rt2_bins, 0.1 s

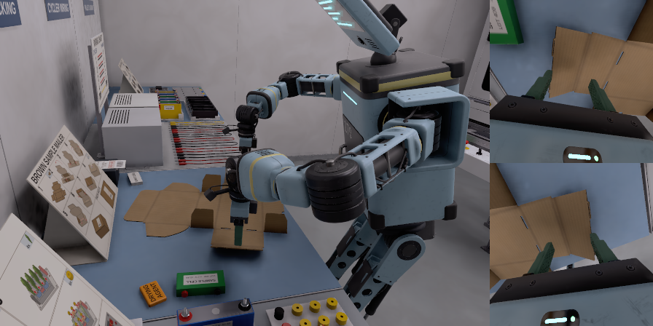R 439 -237 78, 0 8 -100, 0 -100 -8, 69. L 433 231 76, 0 -7 -100, -1 -100 7, 70. Base. Camera 414 1043 647, 2 -92 -40, -100 -4 5

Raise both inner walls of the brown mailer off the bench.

0 129 121 117 128 128 128 94 128 135 116 128 128 128 92 128 128 128
